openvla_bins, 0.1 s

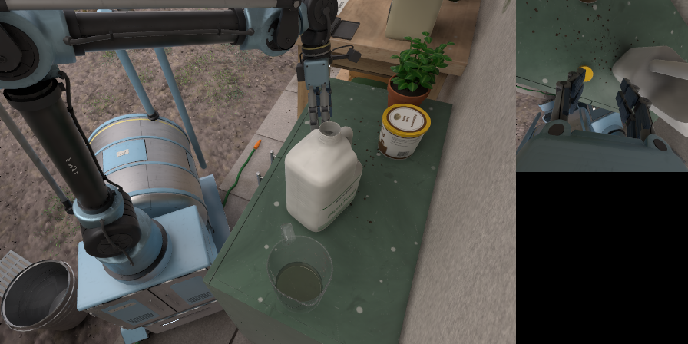R 162 -138 800, 19 79 59, -22 62 -76, 67. Camera 712, -9 -59 -80

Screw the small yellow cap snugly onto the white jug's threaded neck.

128 130 137 141 116 122 143
